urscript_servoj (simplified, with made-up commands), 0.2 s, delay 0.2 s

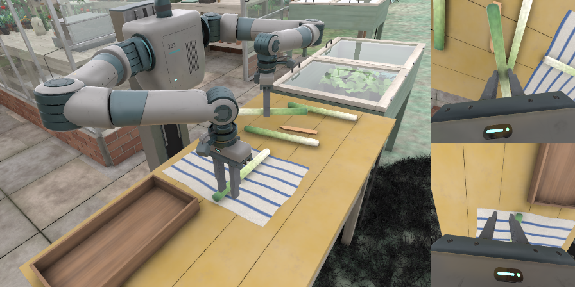R joints 100 54 -104 101 -85 83 -43, 602 -344 95, -1 1 -100, -100 1 1, 35. L joints 84 30 -82 126 -91 98 -53, 457 89 97, 0 1 -100, 51 -86 -1, 28. Torso joints 636. Base. Camera 979 -770 636, -57 60 -56, 76 64 -9
right: servoj([1.7489, 0.9392, -1.8147, 1.7695, -1.4782, 1.4479, -0.7498])
right: rq_move(186)
left: servoj([1.4640, 0.5161, -1.4249, 2.2066, -1.5925, 1.7115, -0.9289])
left: rq_move(200)
set_torso([0.636])
set_base([0.000, 0.000, 0.0000])

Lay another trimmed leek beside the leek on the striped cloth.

right: servoj([1.7426, 0.9842, -1.8310, 1.4723, -1.4613, 1.4615, -1.0906])
left: servoj([1.4687, 0.2772, -1.4338, 2.0258, -1.6139, 1.7144, -0.5110])
left: rq_move(207)
set_base([0.000, 0.000, -0.0007])
